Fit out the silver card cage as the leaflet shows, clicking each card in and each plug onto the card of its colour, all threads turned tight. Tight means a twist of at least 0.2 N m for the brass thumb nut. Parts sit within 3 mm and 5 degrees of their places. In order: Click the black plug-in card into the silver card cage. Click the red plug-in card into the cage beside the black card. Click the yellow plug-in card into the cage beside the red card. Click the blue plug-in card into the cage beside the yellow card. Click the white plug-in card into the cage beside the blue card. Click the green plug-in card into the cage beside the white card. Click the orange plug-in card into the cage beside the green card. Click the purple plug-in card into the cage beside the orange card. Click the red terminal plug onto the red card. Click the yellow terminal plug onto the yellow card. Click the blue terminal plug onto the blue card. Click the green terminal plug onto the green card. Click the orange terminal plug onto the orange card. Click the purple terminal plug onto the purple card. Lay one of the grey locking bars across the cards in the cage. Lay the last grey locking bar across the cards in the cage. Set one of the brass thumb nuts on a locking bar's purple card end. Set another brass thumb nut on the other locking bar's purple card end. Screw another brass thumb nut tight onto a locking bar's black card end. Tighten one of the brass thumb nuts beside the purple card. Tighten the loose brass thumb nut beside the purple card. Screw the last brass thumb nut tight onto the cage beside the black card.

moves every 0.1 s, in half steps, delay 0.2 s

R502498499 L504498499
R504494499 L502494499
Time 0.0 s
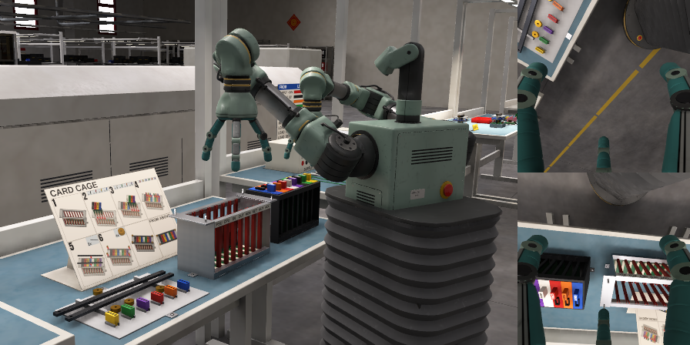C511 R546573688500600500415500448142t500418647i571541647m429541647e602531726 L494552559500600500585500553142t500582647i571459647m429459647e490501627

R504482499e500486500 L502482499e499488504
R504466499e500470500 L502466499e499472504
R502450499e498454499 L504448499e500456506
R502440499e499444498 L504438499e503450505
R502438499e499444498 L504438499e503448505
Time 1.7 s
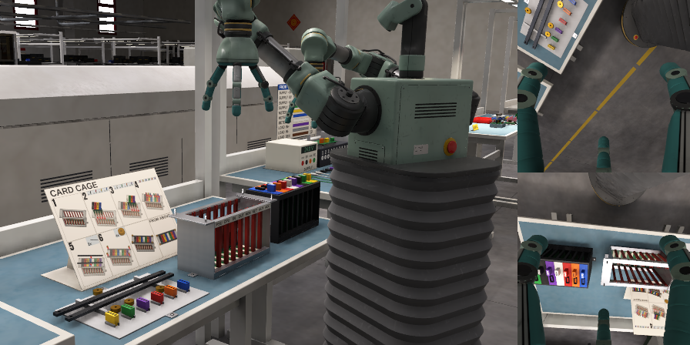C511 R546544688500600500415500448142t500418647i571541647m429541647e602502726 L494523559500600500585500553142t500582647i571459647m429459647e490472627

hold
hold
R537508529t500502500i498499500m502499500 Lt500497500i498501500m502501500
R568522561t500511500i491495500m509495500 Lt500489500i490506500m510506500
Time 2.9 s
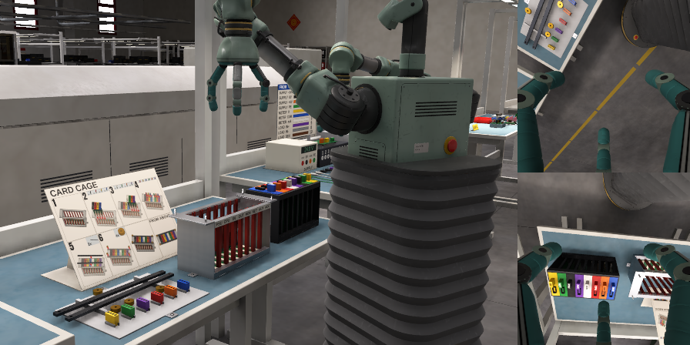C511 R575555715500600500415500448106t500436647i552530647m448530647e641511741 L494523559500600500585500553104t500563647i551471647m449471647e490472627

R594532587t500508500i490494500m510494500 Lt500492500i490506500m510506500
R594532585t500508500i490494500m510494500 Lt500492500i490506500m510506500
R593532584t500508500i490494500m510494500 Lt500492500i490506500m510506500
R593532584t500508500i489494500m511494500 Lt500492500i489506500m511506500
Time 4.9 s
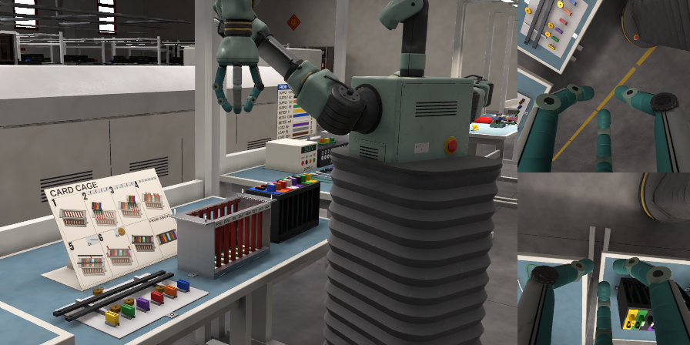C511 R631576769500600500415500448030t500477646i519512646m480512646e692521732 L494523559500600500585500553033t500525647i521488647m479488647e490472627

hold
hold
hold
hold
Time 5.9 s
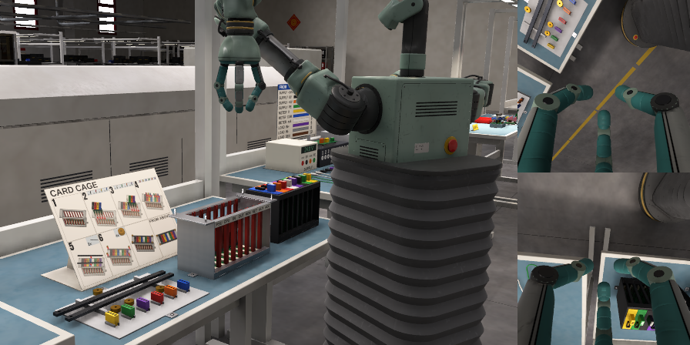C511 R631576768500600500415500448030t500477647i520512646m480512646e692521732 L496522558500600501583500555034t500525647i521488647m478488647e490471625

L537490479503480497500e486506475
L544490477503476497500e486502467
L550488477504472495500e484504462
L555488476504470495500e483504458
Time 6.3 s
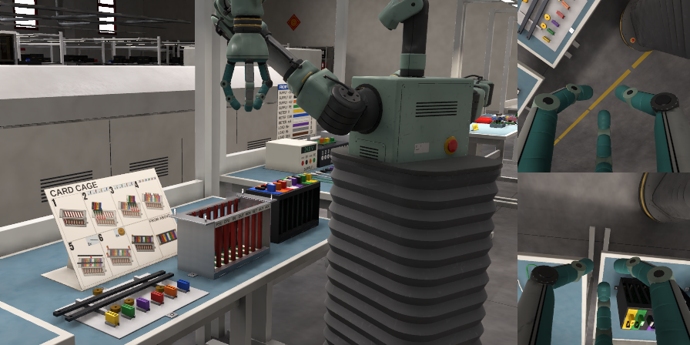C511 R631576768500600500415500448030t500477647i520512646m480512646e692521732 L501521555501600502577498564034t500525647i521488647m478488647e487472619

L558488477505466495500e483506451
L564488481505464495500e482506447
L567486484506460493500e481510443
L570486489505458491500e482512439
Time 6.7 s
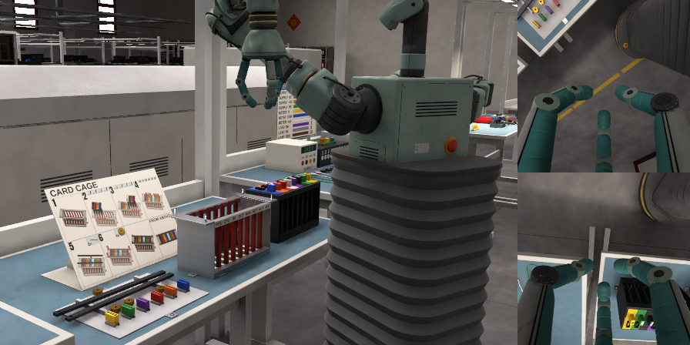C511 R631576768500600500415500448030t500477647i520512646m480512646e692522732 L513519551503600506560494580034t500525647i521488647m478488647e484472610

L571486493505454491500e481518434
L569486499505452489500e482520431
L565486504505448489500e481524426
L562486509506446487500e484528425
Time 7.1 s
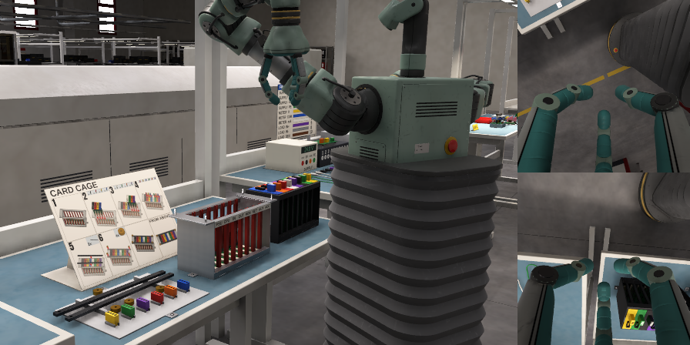C511 R631576768500600500415500448030t500477647i520512646m480512646e691522732 L526516550506599510535489593034t500525647i521488647m478488647e481474597

L558486514506444487500e484534423
L553486519504444485500e487540421
L545486525502442484500e487546420
L538488527501442482500e489550420
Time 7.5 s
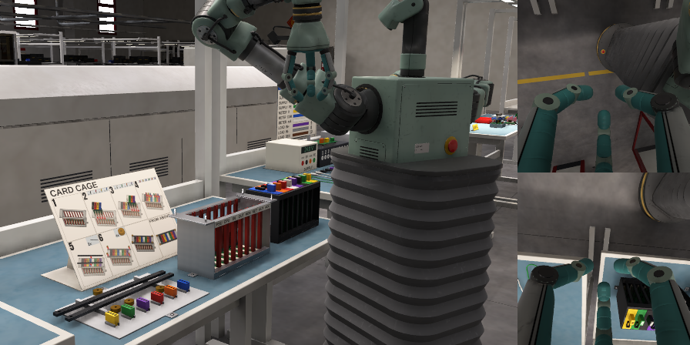C511 R631576768500600500415500448030t500477647i520512646m480512646e691522732 L535514552509598515504485599034t500525647i521488647m478488647e479480582

L529490529499440481500e491556421
L518492530498440479500e493564421
L510494530496442476500e497570424
L500494529494446476500e497574431
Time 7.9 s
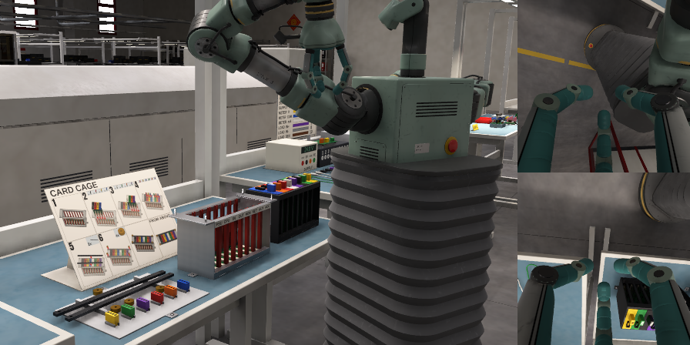C511 R631576768500600500415500448030t500477647i520512646m480512646e691521732 L542512558513597519465487593034t500525647i521488647m478488647e477489567

L495488526489460474500e500570442
L489480526485480473500e500564456
L484474527482496470500e499558468
L478476527480504467500e499556475
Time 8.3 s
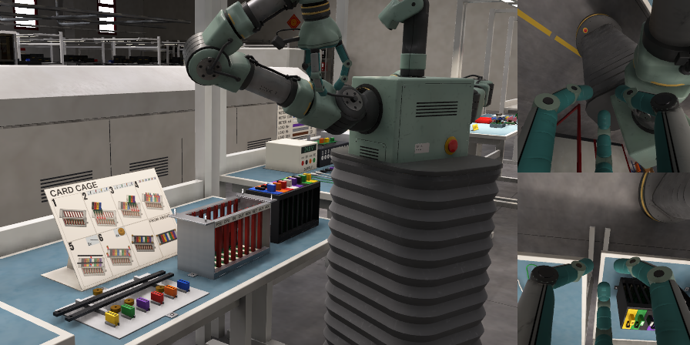C511 R631576768500600500415500448030t500477647i520512646m480512646e691521732 L542511563523596519437500578034t500525647i521488647m478488647e477502555

L473480528480506467500e498556477
L468486526483506466500e503556476
L465492528485508465500
L459496542493512465500
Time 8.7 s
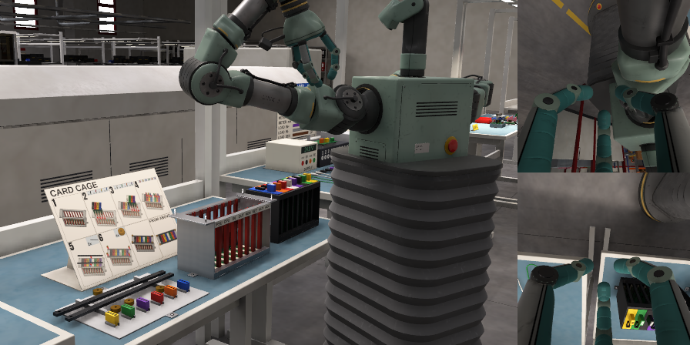C511 R631576768500600500415500448030t500477647i520512646m480512646e691521732 L537506569545589504442526577034t500525647i521488647m478488647e477513550

L450500580510518474500
L444506617529522487500
R502498501 L439518641541526501500
L434530645544530513500
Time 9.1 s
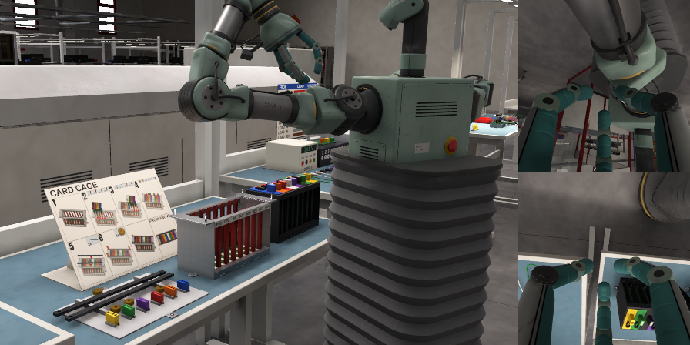C511 R631575768500600500415500448030t500477647i520512646m480512646e691521732 L530506579561579500454535582034t500525647i521488647m478488647e477519549

L429542640543532518500
L428552631539534524500e486480535
L424564620538536527500
L423572609535538531500
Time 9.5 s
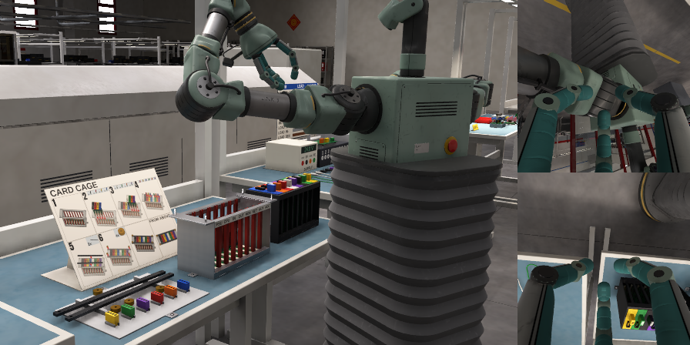C511 R631576768500600500415500448030t500477647i520512646m480512646e691521732 L516514609556582509473507596034t500525647i521488647m478488647e474516555

L424578599530540533500
L425582589526542534500
L426584579521544535500
L429586567517544534500
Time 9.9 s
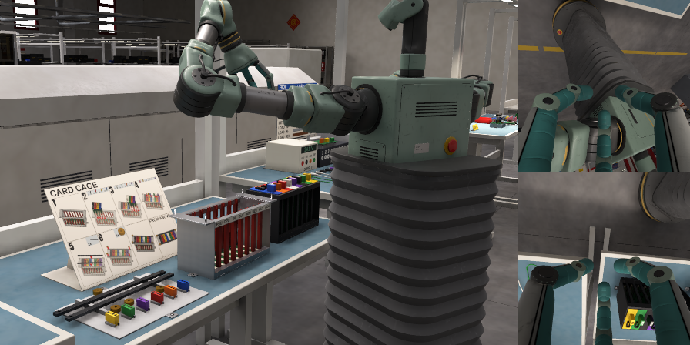C511 R631575768500600500415500448030t500477647i520512646m480512646e692521732 L501529628543589513499486599034t500525647i521488647m478488647e471515562

L434586558514546533500
L438584549510546532500
L443580540508548529500
L447576533504546528500
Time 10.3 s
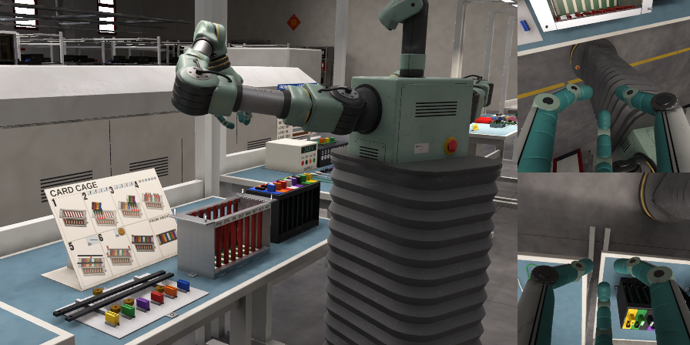C511 R631576768500600500415500448030t500477647i520512646m480512646e692521732 L487546639528595510531481593034t500525647i521488647m478488647e469516568

L451572528503544526500
L456568523502542523500
L460562516500540521500
L466556511499538518500
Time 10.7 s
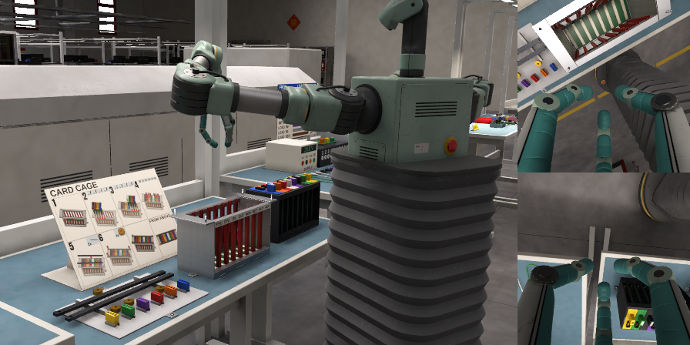C511 R631576768500600500415500448030t500477647i520512646m480512646e692521732 L478558645517598506556485581034t500525647i521488647m478488647e468517572

L471548508498534516500
L475544507496530513500
L477536506499526512500
L482530503497522510500
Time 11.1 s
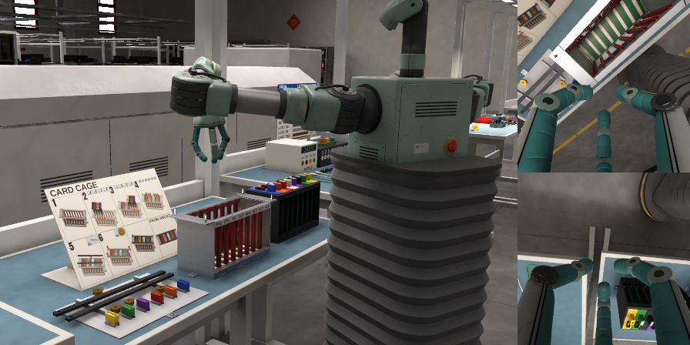C511 R631575768500600500415500448030t500477647i520512646m480512646e692521732 L471570647506600502577494564034t500525647i521488647m478488647e467518576

L487522503498518508500
L492516500498512506500
L496510499499508504500
hold
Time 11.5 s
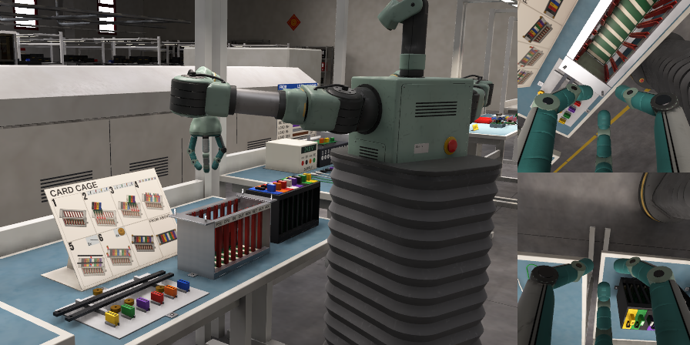C511 R631576768500600500415500448030t500477647i520512646m480512646e692521732 L468575648501600500584499554034t500525647i521488647m478488647e466519577

hold
hold
B501501502
B503504512
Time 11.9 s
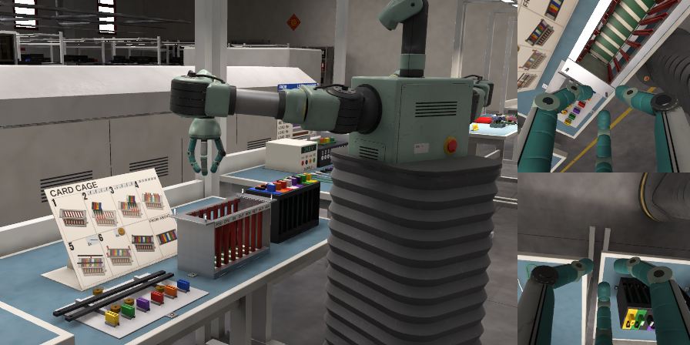C511 R631576768500600500415500448030t500477647i520512646m480512646e692521732 L467576648500600500585500553034t500525647i521488647m478488647e466519577

B507508527
B512512543
B515517556
B517520565
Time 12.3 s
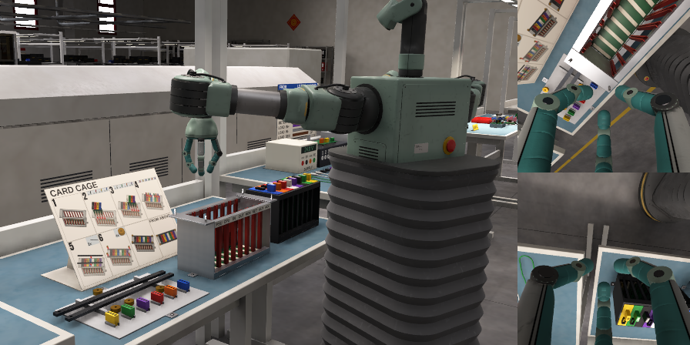C511 R617576770499600500419499442030t500477647i520512646m480512646e679521738 L463575639500600500581501559034t500525647i521488647m478488647e465519568

B518522569
B519521570
B518520567
B515518559
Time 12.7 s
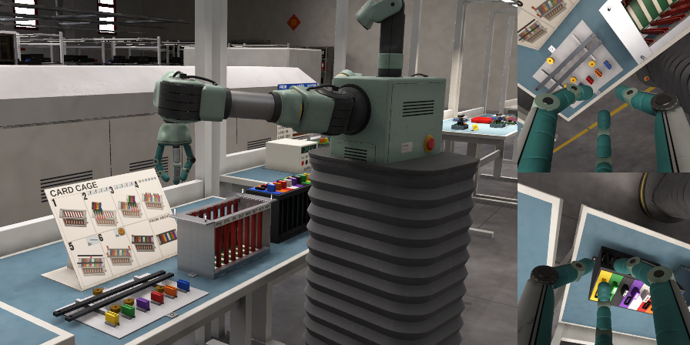C511 R567576770500600500434500425030t500477647i520512646m480512646e641521751 L446576607501600500566500575034t500525647i521488647m478488647e466519542

B512515548
B509510534
B505505518
hold
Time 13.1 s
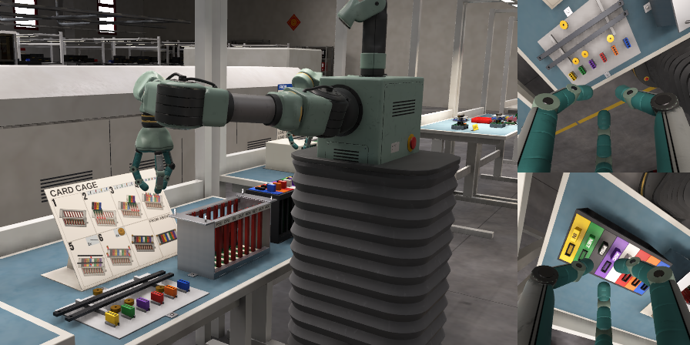C511 R541575764500600500444500417030t500477647i520512646m480512646e612521756 L441576588501600500556500583034t500525647i521488647m478488647e470519523

hold
hold
hold
hold
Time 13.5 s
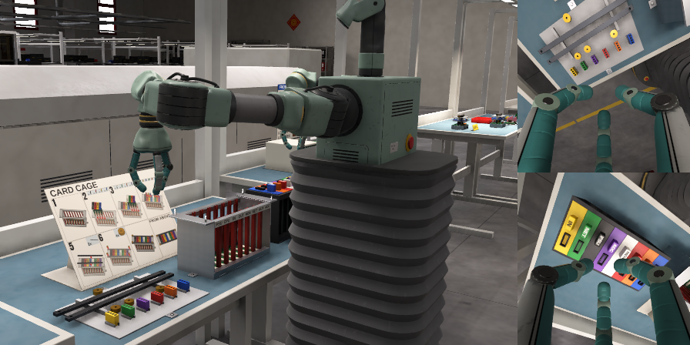C511 R541576764500600500444500417030t500477647i520512646m480512646e611521756 L442576587500600500555500583034t500525647i521488647m478488647e470519522

hold
hold
hold
hold
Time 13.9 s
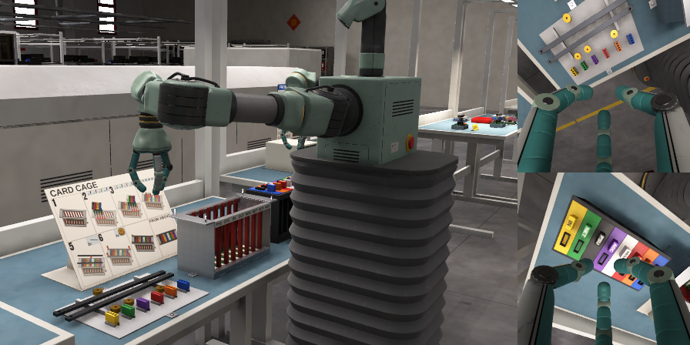C511 R539576764500600500444500417030t500477647i520512646m480512646e610521756 L441576587500600500555500583034t500525647i521488647m478488647e470519522

hold
hold
R504534501
R506570502
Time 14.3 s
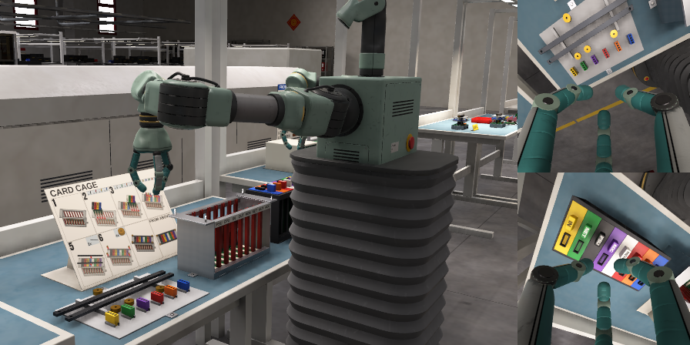C511 R540576764500600500444500417030t500477647i520512646m480512646e610521756 L442576587500600500555500583034t500525647i521488647m478488647e470519522

R510596503498502499500
R509594505
R507586504
R506574502
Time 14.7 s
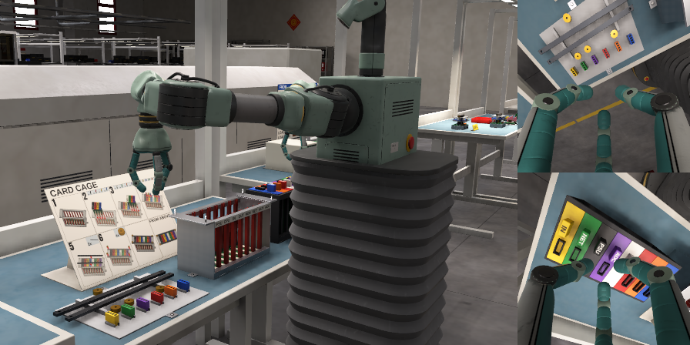C511 R541593765500600499444499417030t500477647i520512646m480512646e611528756 L441576587500600500555500583034t500525647i521488647m478488647e470519522

R504562499
R502552499
R502532499
hold
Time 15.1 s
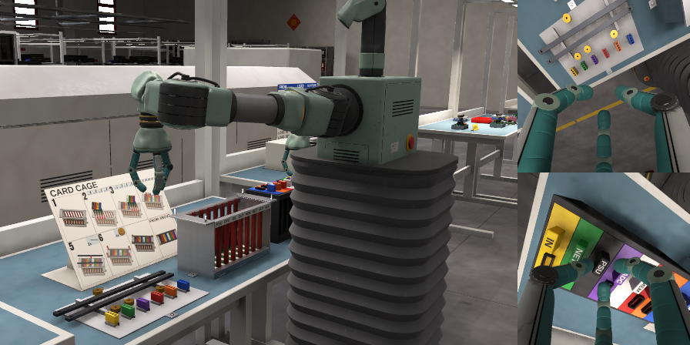C511 R541603765500600499444499417030t500477647i520512646m480512646e611534756 L441576587500600500555500583034t500525647i521488647m478488647e470519522

hold
hold
Rt500504500i497498500m504498500
hold
Ri496498500m504498500
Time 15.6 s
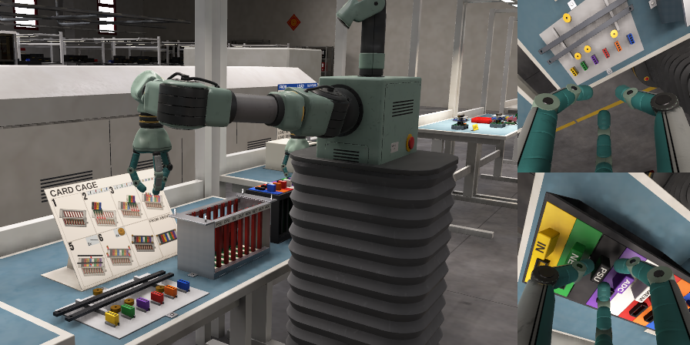C511 R541605765500600499444499417027t500479646i519511646m481511646e611535756 L441576587500600500555500583034t500525647i521488647m478488647e470519522

Rt500504500i496498500m504497500
Rt500504500i496498500m504497500
Rt500499500i496497500m501499500
Rt500508496i490493494m510494494
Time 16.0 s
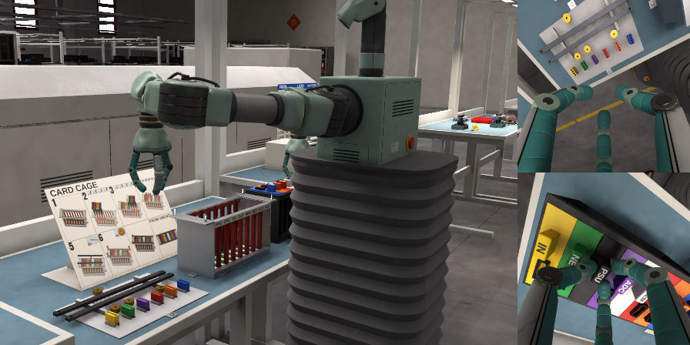C511 R542605765500600499444499417020t500482647i515510647m485509647e611535756 L441576587500600500555500583034t500525647i521488647m478488647e470519522

R501498498t500525485i472482478m530482477
Rt500538471i461476457m541475456
Rt500541466i464475457m536475457
Rt500541466i466475460m532475461
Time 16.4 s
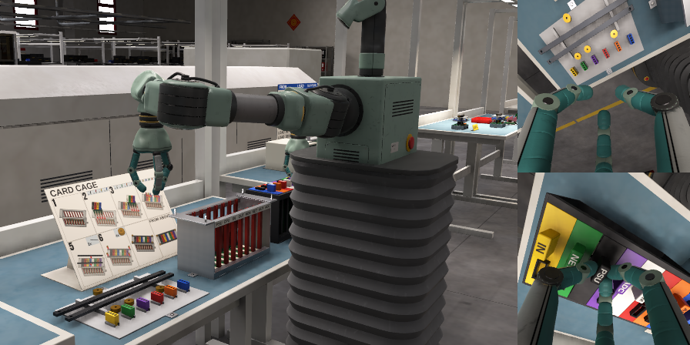C511 R541606765500600499444499417007t500484645i506507642m496507642e611535756 L441576587500600500555500583034t500525647i521488647m478488647e470519522

Rt500539469i465476457m534475458
R502482499m534475457
R502454499
R502420501
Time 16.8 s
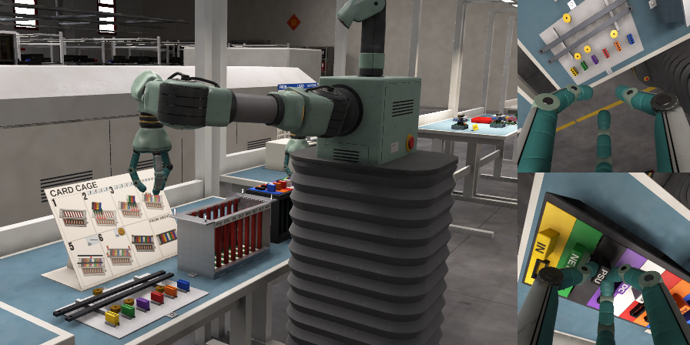C511 R541604765500600499444499417007t500484645i506508642m496508642e611535756 L441576587500600500555500583034t500525647i521488647m478488647e470519522

R502392499
R502376499
R501370496
R501370498
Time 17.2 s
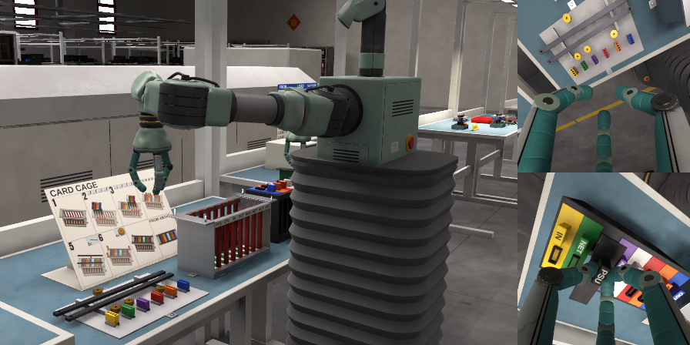C511 R541588765500600499444499417007t500485645i506508642m496508642e612528756 L441576587500600500555500583034t500525647i521488647m478488647e470519522

R501372498
R498378493
R493390481
R480414461i465475457
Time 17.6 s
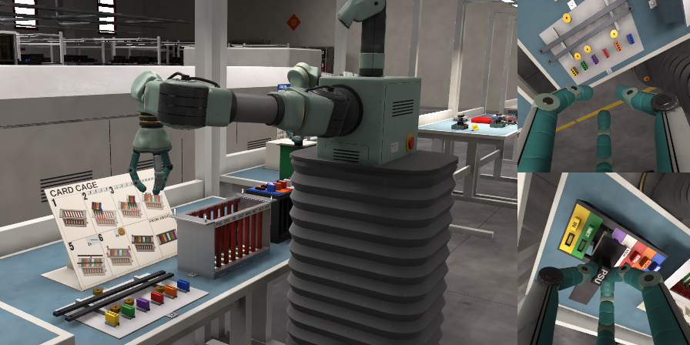C511 R541562765500600499444499417007t500485645i506508642m496508642e611517756 L441576587500600500555500583034t500525647i521488647m478488647e470519522

R464442436e455466496
R450470413e443476496
R442486398
R437496391
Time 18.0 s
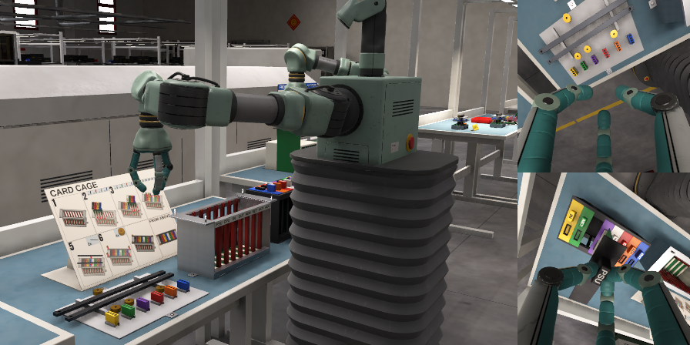C511 R534552753500600500444500417007t500485645i506508642m496508642e604510755 L441576587500600500555500583034t500525647i521488647m478488647e470519522

R438498389
R437498391
R437498391
R437498391
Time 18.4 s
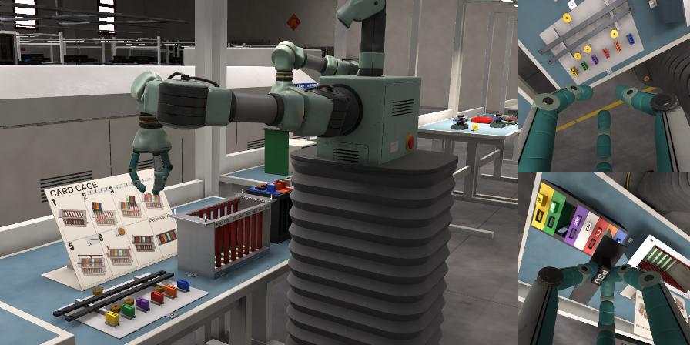C511 R521552733500600500444500417007t500485645i506508642m496508642e589510754 L441576587500600500555500583034t500525647i521488647m478488647e470519522

R437498391
R437496391
R437498391
R439498391
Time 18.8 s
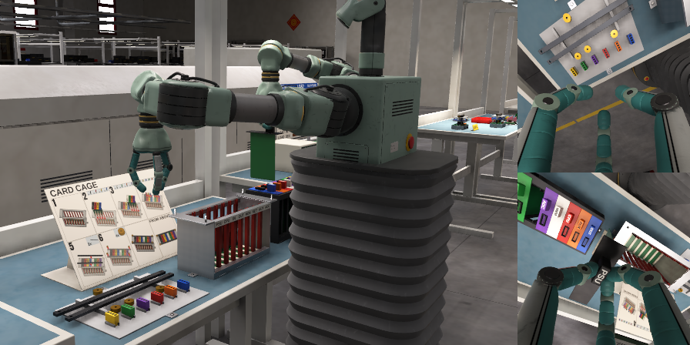C511 R509552712500600500444500417007t500485645i506508642m496508642e571510748 L441576587500600500555500583034t500525647i521488647m478488647e470519522

R439498391
R439496393
R439496393
R439496393
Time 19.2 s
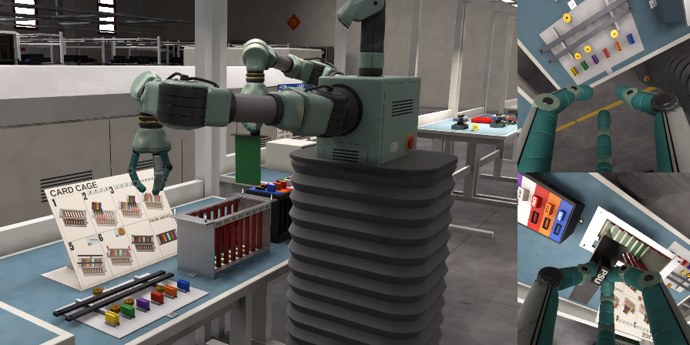C511 R497553692500600500444500417007t500485645i506508642m496508642e552510738 L441576587500600500555500583034t500525647i521488647m478488647e470519522

R439498391
R439498393
R439498393
R439496393
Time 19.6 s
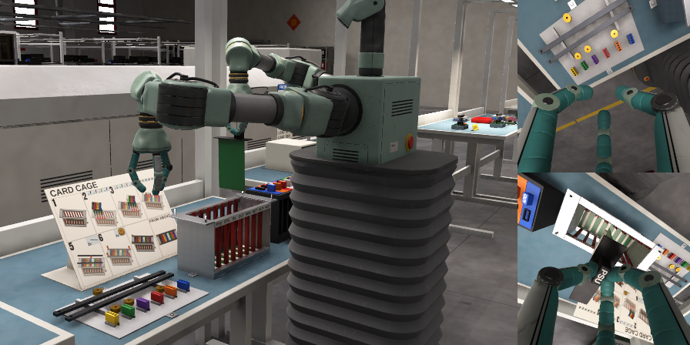C511 R485553672501600499444500417007t500485645i506508642m496508642e536509723 L441576587500600500555500583034t500525647i521488647m478488647e470519522

R439496391
R440500396
R443504401
R458518422
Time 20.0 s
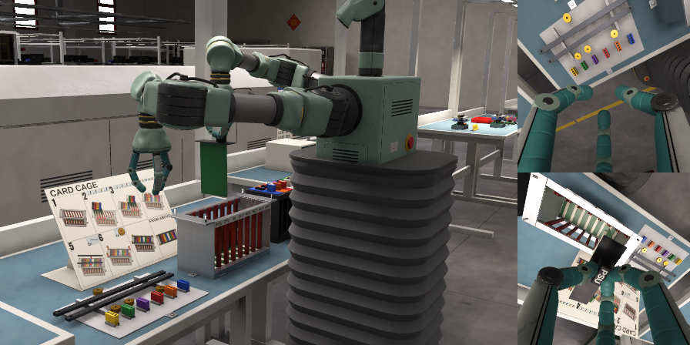C511 R473553652501600500444500417007t500485645i506508642m496508642e524507703 L441576587500600500555500583034t500525647i521488647m478488647e470519522

R476540452
R493548481e486544482
R501532498e490534491
hold
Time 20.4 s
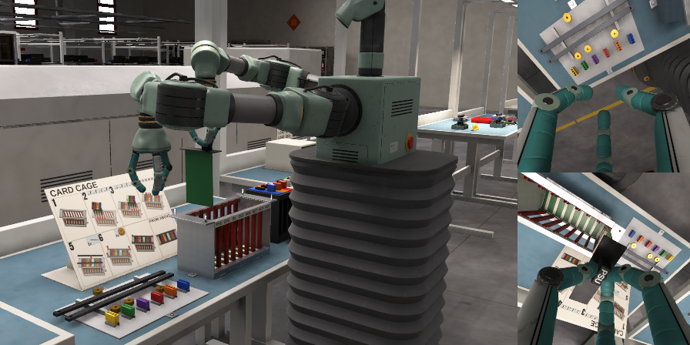C511 R467560643500600500444500417007t500485645i506508642m496508642e518512692 L441576586500600500555500583034t500525647i521488647m478488647e470519522

hold
hold
hold
hold
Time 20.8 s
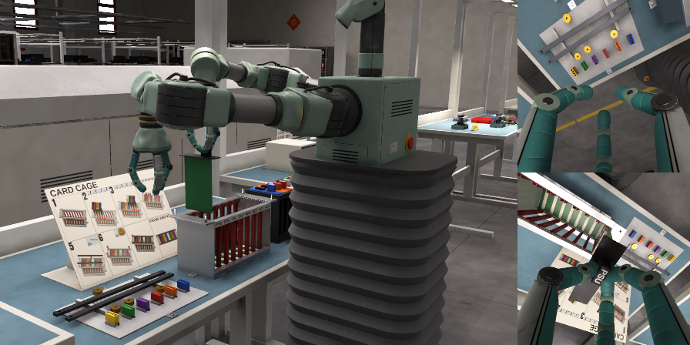C511 R467561643500600499444500417007t500485645i506508642m496508642e518514692 L441576587500600500555500583034t500525647i521488647m478488647e470519522

hold
R507496506
hold
hold
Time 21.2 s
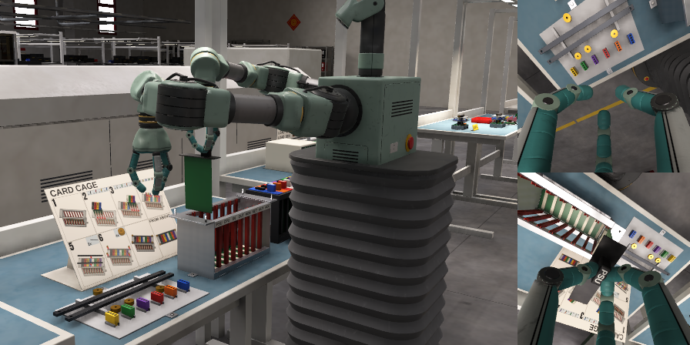C511 R467561644500600499444499417007t500485645i506508642m496508642e518513692 L441576587500600500555500583034t500525647i521488647m478488647e470519522

hold
hold
R506504502501502502500
R506510502501504504500
R505520504
